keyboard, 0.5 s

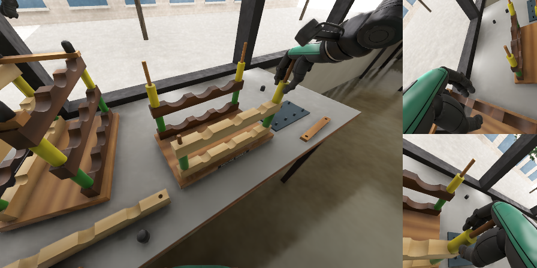R 241 195 396, -1 98 20, -10 -20 97, 23, tips 15 26 124, 24 64 125, 6 65 125, -10 42 56, -22 42 51. L -334 20 287, -1 100 1, -42 0 -91, 40, tips 15 -19 124, 23 -74 125, 6 -75 126, -10 -41 66, -22 -39 59. Base. Head 0 30. Camera 1183, 0 71 70, 100 0 0

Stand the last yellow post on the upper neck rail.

R> d2 r98 w4 q1 z17 thumb 0 -7 0 index 0 9 0 middle 0 9 0 ring 0 -1 5 little 1 -3 5 L> x1
